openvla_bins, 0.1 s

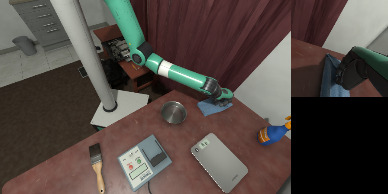R 457 38 796, 17 57 81, 98 -19 -7, 3, tips 22 47 152, 30 70 154, 6 71 154. Camera 989, 0 -59 -81

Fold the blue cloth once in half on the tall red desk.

128 128 128 128 128 128 17 128 128 128 128 128 128 128 128 128
